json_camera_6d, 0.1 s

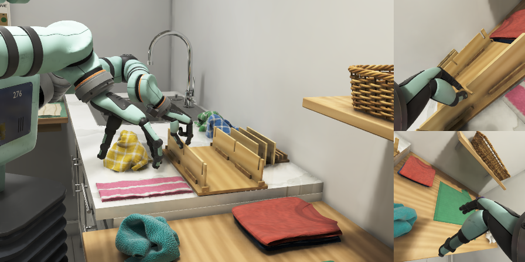R -114 44 720, -4 96 27, 97 10 -21, 81, tips 13 -10 103, 18 89 104, 3 90 105. L -39 40 1218, 7 96 27, -93 16 -33, 0, tips 13 -34 103, 14 -46 104, 6 -38 53. Base. Camera 443, 3 -96 -27
{"right": {"position": [-0.114, 0.044, 0.720], "rotation": [0.227, -0.255, 0.940, 0.973, 0.096, -0.209], "gripper": 0.081, "thumb": [0.013, -0.010, 0.103], "index": [0.018, 0.089, 0.104], "middle": [0.003, 0.090, 0.105]}, "left": {"position": [-0.039, 0.040, 1.218], "rotation": [0.356, 0.226, -0.907, -0.932, 0.163, -0.325], "gripper": 0.000, "thumb": [0.013, -0.034, 0.103], "index": [0.014, -0.046, 0.104], "middle": [0.006, -0.038, 0.053]}, "base": [0.000, 0.000, 0.000]}

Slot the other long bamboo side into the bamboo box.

{"right": {"position": [-0.114, 0.044, 0.720], "rotation": [0.227, -0.255, 0.940, 0.973, 0.096, -0.209], "gripper": 0.081, "thumb": [0.013, -0.010, 0.103], "index": [0.018, 0.089, 0.104], "middle": [0.003, 0.090, 0.105]}, "left": {"position": [-0.039, 0.041, 1.218], "rotation": [0.356, 0.227, -0.906, -0.931, 0.163, -0.325], "gripper": 0.000, "thumb": [0.019, -0.061, 0.088], "index": [0.020, -0.020, 0.089], "middle": [0.006, -0.038, 0.054]}, "base": [0.000, 0.000, 0.000]}
